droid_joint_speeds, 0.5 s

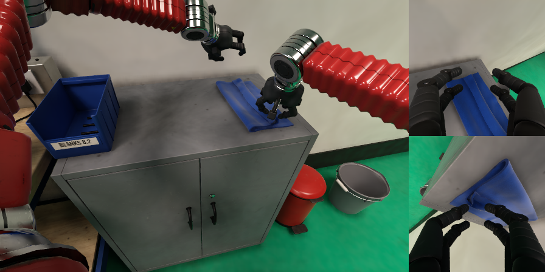R joints 97 -3 -86 69 61 -76 -21, 659 134 962, 54 13 -83, -11 99 8, 28, tips 18 -22 147, 18 22 146, -18 22 147, -18 -22 146. L joints -45 135 39 89 -117 27 3, 761 351 1066, 85 -2 -52, 20 -91 37, 55, tips 18 35 147, 18 -35 147, -18 -35 147, -18 35 147. Torso joints 363. Camera 120 46 1293, 63 40 -66, 54 -84 0

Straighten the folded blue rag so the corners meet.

[0.00, -0.26, -0.05, -0.36, -0.03, -0.28, 0.58, 0.78, 0.000, 0.000, 0.000, 0.000, 0.000, 0.000, 0.000, 0.000, 0.000, 0.000, 0.000, 0.000, 0.00, 0.00, 0.00, 0.00, 0.00, 0.00, 0.00, 0.56, 0.000, 0.000, 0.000, 0.000, 0.000, 0.000, 0.000, 0.000, 0.000, 0.000, 0.000, 0.000, -0.001]
